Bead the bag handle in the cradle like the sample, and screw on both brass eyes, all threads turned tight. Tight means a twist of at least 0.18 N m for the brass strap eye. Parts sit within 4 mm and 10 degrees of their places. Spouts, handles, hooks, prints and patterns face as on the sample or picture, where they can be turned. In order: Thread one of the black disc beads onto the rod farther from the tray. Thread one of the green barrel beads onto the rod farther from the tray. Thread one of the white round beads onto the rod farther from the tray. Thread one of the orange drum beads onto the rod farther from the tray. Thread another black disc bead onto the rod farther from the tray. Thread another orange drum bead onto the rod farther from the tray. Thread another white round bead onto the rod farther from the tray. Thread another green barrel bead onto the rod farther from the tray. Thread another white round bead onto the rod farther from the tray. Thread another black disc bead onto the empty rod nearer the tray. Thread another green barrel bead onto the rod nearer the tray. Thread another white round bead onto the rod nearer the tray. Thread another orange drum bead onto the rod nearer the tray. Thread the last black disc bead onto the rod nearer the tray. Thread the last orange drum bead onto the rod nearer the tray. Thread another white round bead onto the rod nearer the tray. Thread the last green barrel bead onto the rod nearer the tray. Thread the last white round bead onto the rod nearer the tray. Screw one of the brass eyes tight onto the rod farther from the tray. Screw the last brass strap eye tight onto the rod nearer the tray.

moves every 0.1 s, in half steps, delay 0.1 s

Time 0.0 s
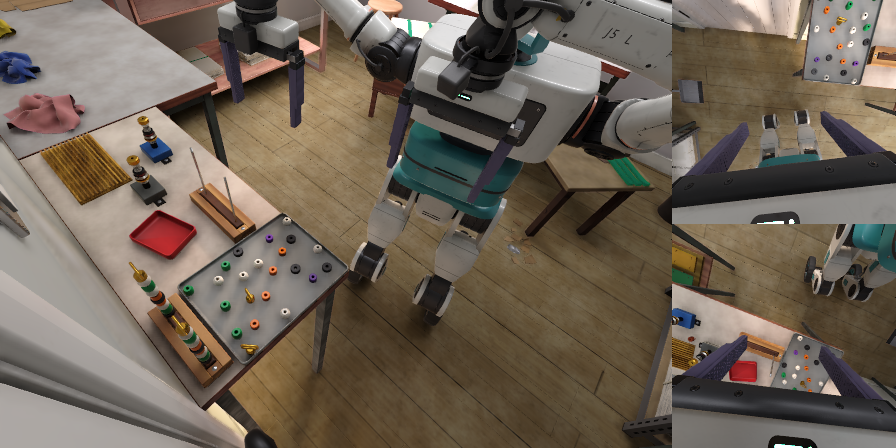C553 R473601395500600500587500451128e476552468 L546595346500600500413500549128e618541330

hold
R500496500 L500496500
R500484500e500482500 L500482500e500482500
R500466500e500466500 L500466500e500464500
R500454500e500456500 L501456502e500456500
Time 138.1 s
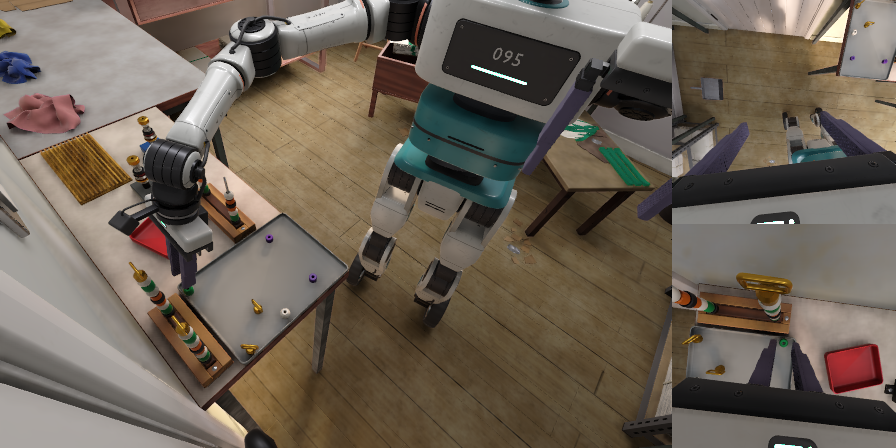C553 R437652328479595479429499570027e466577417 L585572322500600500413500549128e657526320

R508504503489498509500
hold
hold
hold
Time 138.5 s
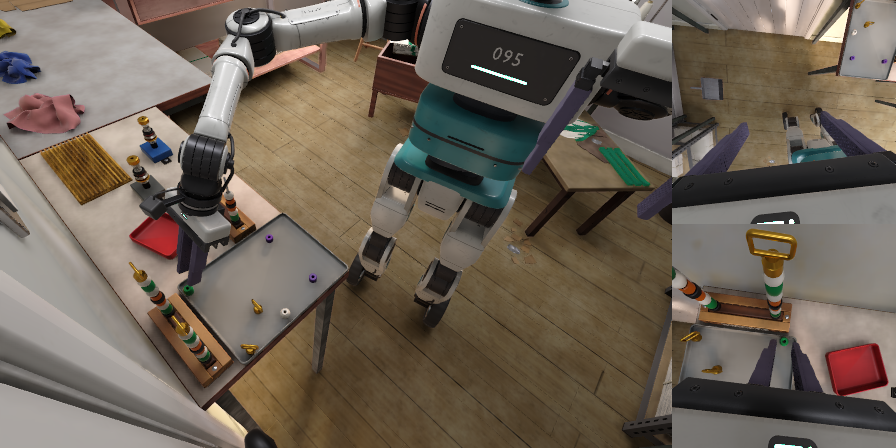C553 R438653329474592473428500569027e465578421 L585572322500600500413500549128e657526320

R495516494
R489532491
R489538488
R489536488
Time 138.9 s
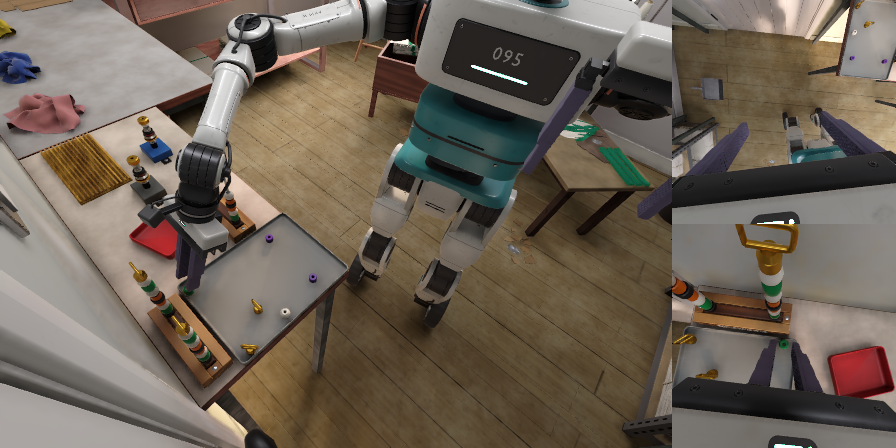C553 R436658327474593473428500569027e466580418 L585572322500600500413500549128e657526320

R491532489
R492526494
R496514495500502500500
hold
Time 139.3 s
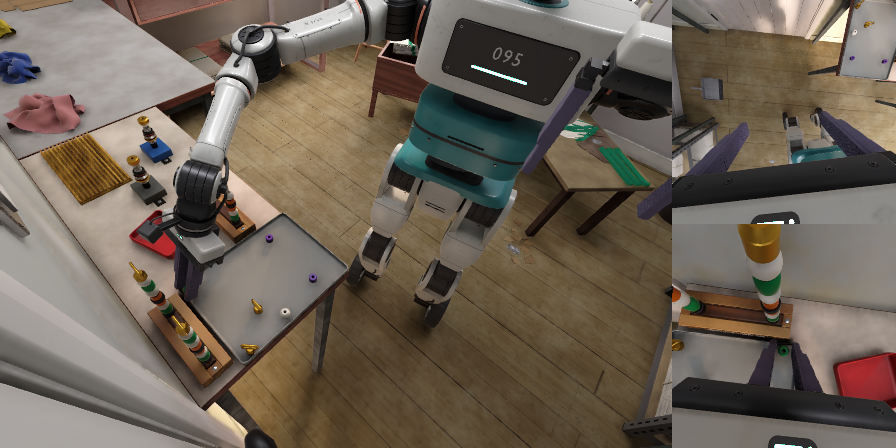C553 R435664326474593473428500570027e468583415 L585572322500600500413500549128e657526320

R500500500500500500500
R498500501500500500488
hold
R500500500
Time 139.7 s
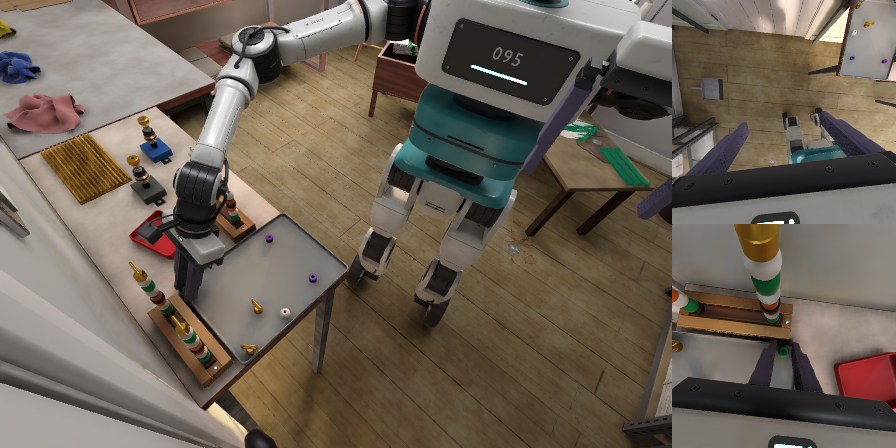C553 R435664326474593473429500570027e468583415 L585572322500600500413500549128e657526320

hold
hold
hold
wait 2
R507476508
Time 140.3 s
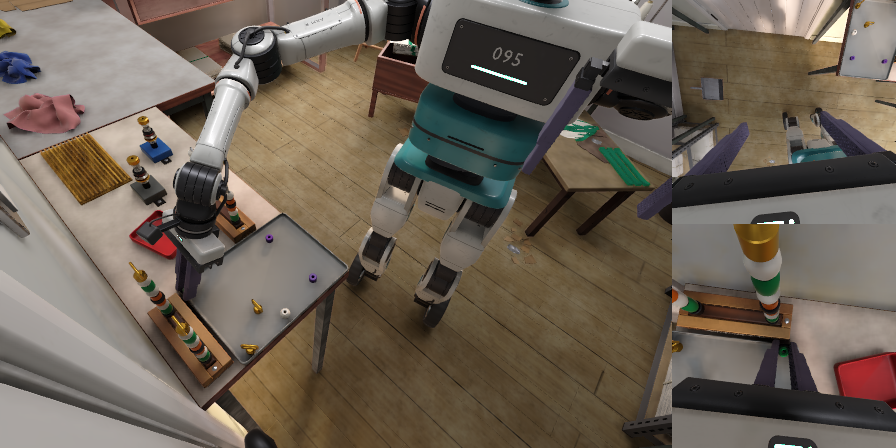C553 R435664326474593473429500570018e468583415 L585572322500600500413500549128e657526320

R514448517
R522426528e479460543
R526414539e478452551
R529414549
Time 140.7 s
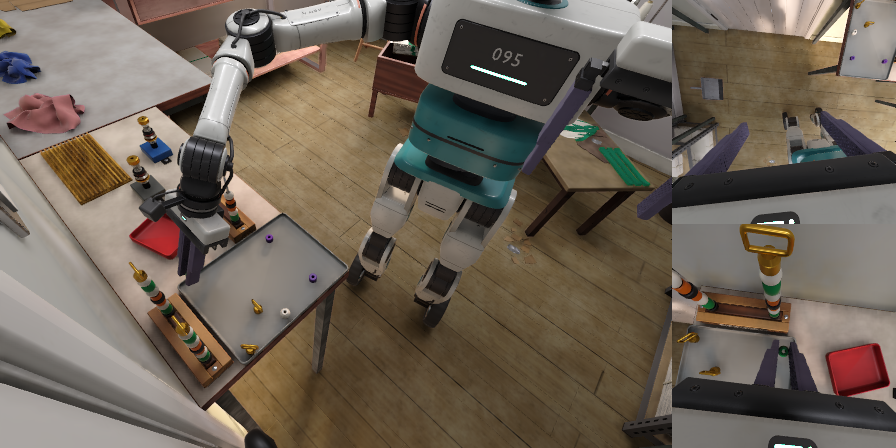C553 R439649331473592473428500570018e463575424 L585572322500600500413500549128e657526320

R530420559
R529428567
R529434576
R528444584
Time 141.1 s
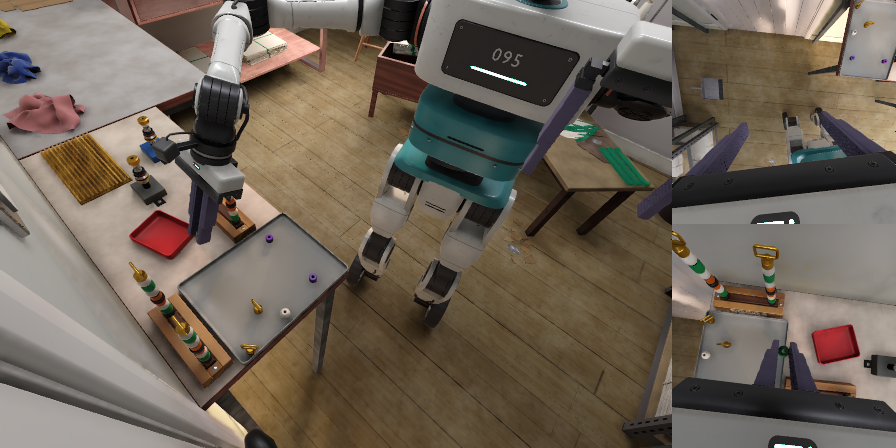C553 R446632346473592473428500570018e461569439 L585572322500600500413500549128e657526320

R528452590
R528454590
R527458585
R522466568
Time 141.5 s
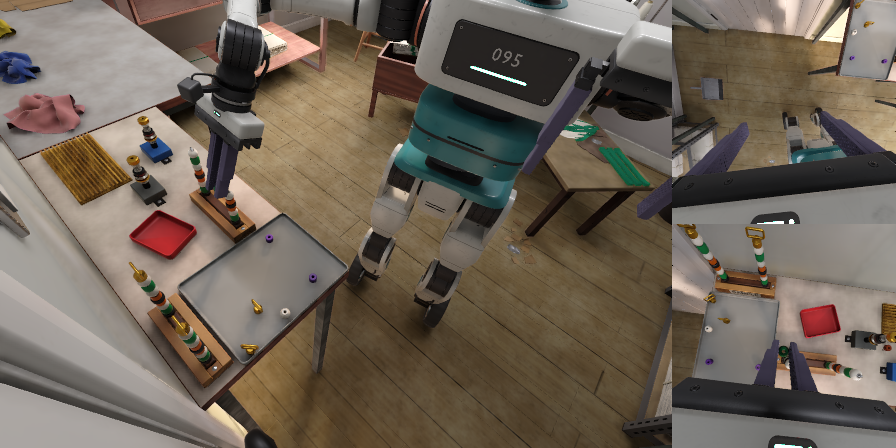C553 R452622365473592473428500570018e462567458 L585572322500600500413500549128e657526320

R517478549
R507488526
hold
hold
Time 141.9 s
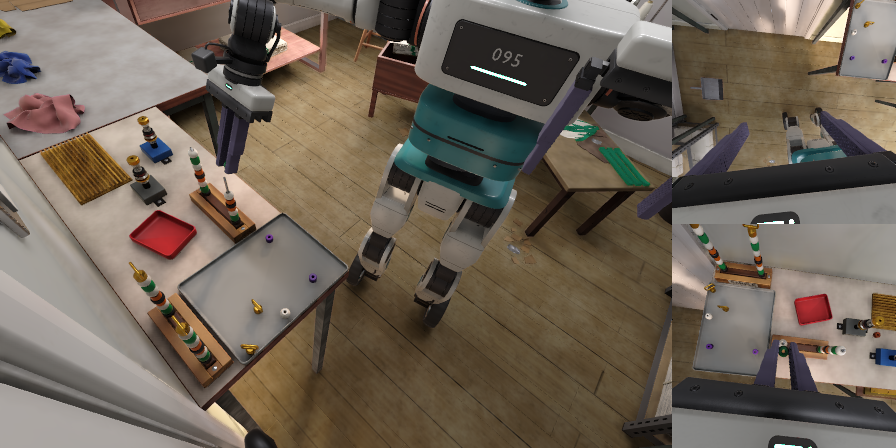C553 R454619372474593473429500570018e463567464 L585572322500600500413500549128e657526320

hold
R491504489
R483508480
R486510483
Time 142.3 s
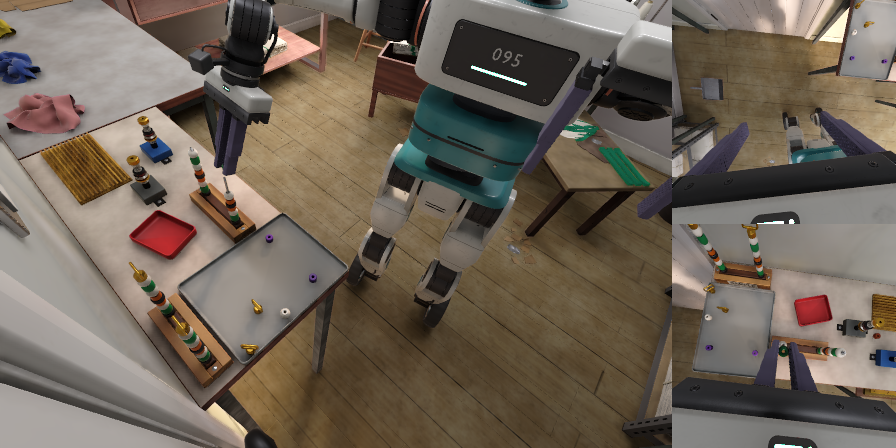C553 R453620370474593473429500570018e463567462 L585572322500600500413500549128e657526320

R493512492
R499516498
R500522500
R500532500
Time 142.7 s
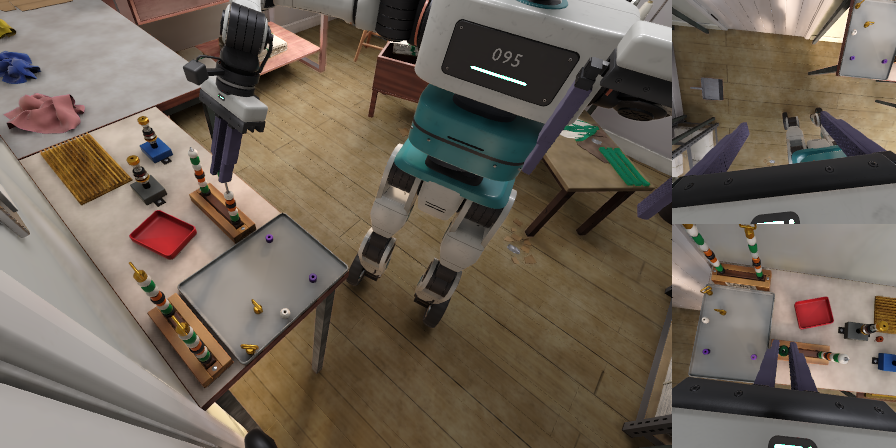C553 R452624369474593473429500570018e463567461 L585572322500600500413500549128e657526320

R500538500
R500538500
R500532500
R500518500
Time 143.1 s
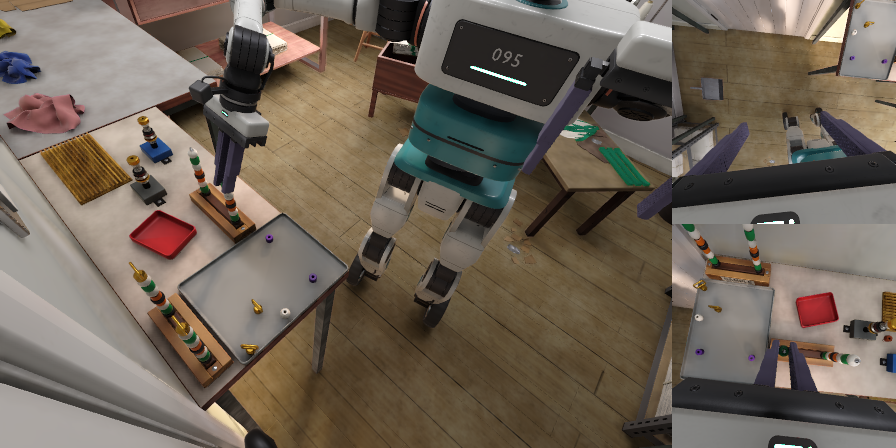C553 R452632369474593473429500570018e463569461 L585572322500600500413500549128e657526320

hold
hold
R500500500500500500513
hold
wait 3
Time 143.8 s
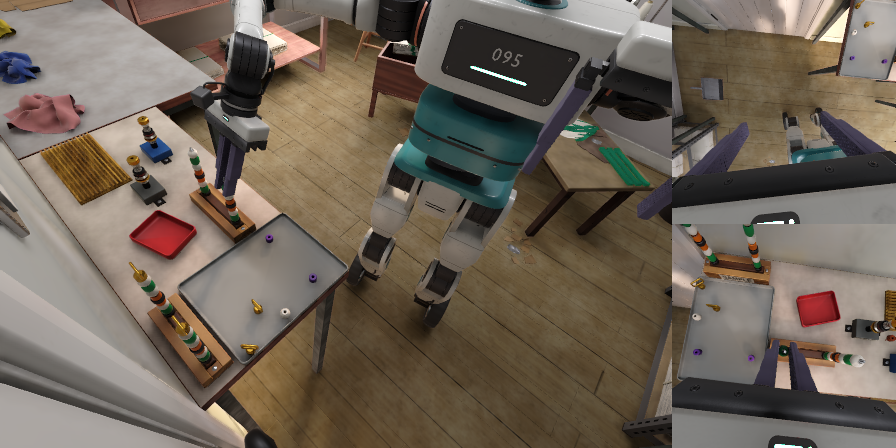C553 R452632369474593473429500570023e463569462 L585572322500600500413500549128e657526320

hold
R503498503
R516488518
R533478529500500500497
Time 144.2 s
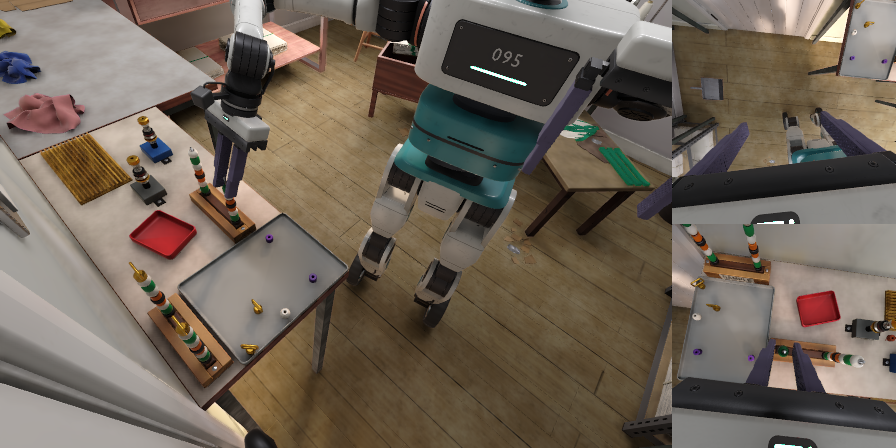C553 R452632369474593473429500570031e463569463 L585572322500600500413500549128e657526320

R552484511502500499500
R562498480505500496500e490492458 Le500500500
R558518444509500492500
R546532422511500488500
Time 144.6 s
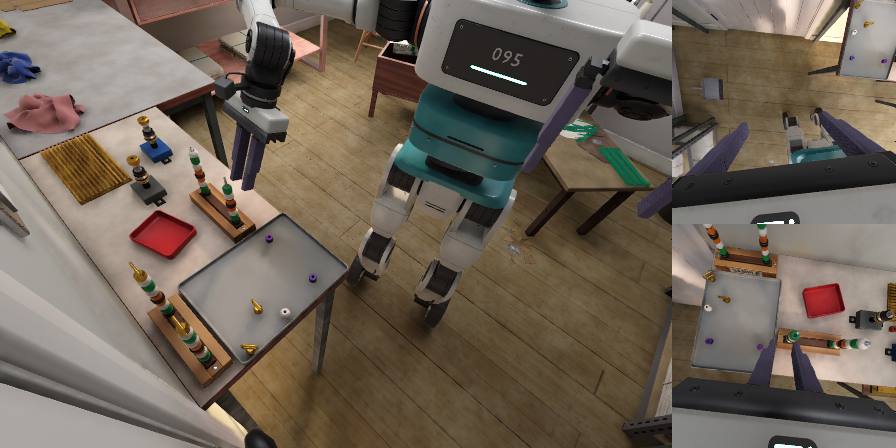C553 R464630369475594475429500570028e461568455 L585572322500600500413500549128e657526320

R541538413512500487500
R541538413514498488500
R541536413511498488500
R540536412511500488500
